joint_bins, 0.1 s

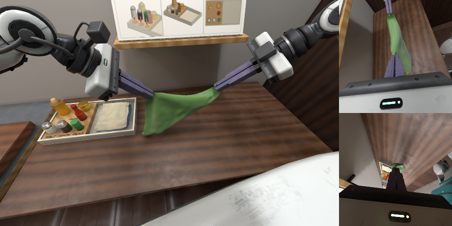R joints 106 92 -90 117 121 -70 118, 413 -296 1050, 33 58 -74, -94 16 -29, 2. L joints 93 31 -79 104 -79 61 -34, 455 -58 1048, 11 -65 -75, -94 17 -28, 3. Torso joints 337. Base. Head -19 49. Camera 144 -25 1303, 62 -21 -75, -32 -95 0

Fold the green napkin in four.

126 125 128 121 128 133 120 0 127 125 129 123 124 124 122 2 128 128 128 128 128 128
